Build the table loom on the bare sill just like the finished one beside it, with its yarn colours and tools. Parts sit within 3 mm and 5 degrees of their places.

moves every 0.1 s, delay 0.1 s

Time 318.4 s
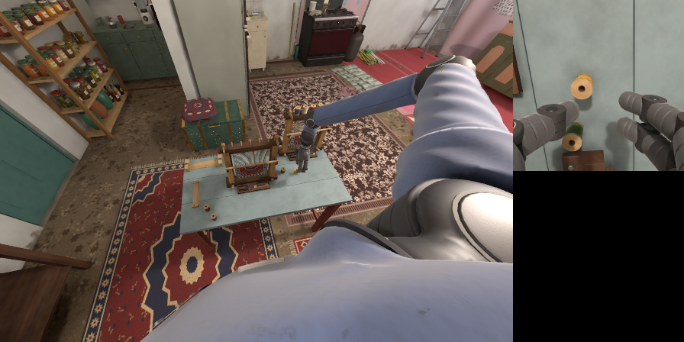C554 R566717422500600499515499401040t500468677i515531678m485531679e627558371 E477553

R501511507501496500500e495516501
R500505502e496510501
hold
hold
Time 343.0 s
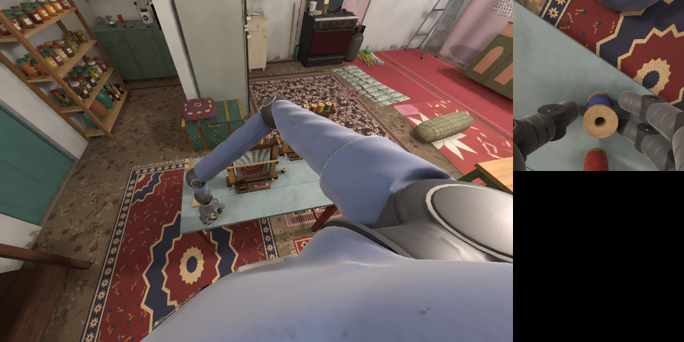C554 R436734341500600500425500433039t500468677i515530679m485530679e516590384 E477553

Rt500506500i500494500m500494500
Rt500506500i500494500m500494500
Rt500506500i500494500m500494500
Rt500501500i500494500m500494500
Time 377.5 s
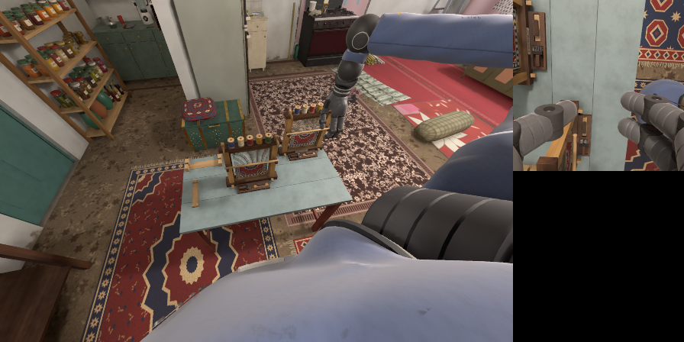C554 R575626402501600499520499402045t500466677i515533678m485533678e659524339 E477553

hold
hold
hold
hold
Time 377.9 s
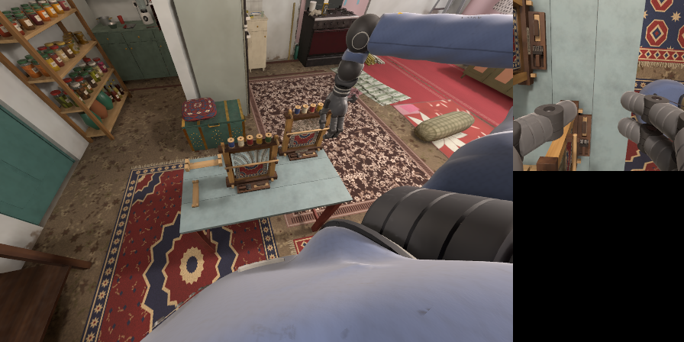C553 R575626402501600499520499402045t500466677i515533678m485533678e659524339 E477553

done
